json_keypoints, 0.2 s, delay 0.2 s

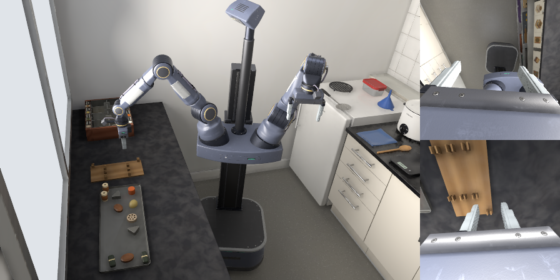R 133 -620 129, -1 0 -100, -95 -30 1, 41. L 428 208 517, 0 0 -100, 0 -100 0, 110. Base. Camera 1723 -180 1248, -83 1 -56, -2 100 5
{"right": {"points": [134.2, -620.4, 248.6, 162.7, -611.0, 128.4, 104.1, -629.5, 128.7]}, "left": {"points": [428.2, 207.9, 637.1, 428.0, 143.1, 517.0, 428.0, 273.1, 517.2]}, "base": [0.0, 0.0, 0.000]}

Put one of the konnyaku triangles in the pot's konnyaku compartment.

{"right": {"points": [251.3, -586.8, 235.0, 280.9, -577.3, 115.1, 222.5, -596.3, 114.9]}, "left": {"points": [428.4, 208.1, 637.0, 428.0, 143.1, 517.0, 428.0, 273.1, 517.1]}}
